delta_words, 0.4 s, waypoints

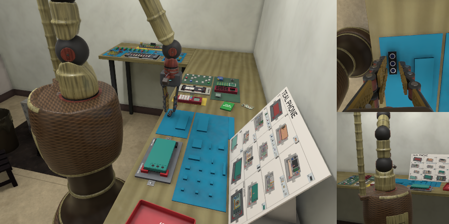R 20 534 948, 0 100 0, 97 0 -26, 24. Camera 577, 1 51 86, 100 -2 0

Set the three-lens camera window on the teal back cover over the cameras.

R down 16
